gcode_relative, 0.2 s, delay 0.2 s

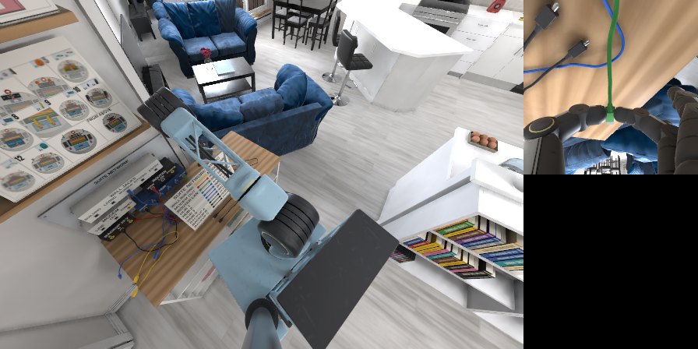R 842 -79 903, 27 -31 -91, 83 56 5, 9, tips 0 -18 158, 30 94 176, 0 14 160, -30 94 177. Base. Camera -6 159 1899, 41 -35 -84, -65 -76 0

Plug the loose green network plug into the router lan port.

G91 G1 X-6.6 Y6.1 Z27.0 A-0.7 B0.4 C16.6 S0.0
M100 (thumb) 0.0 3.2 -3.1
M100 (middle) 0.0 -5.0 -4.1
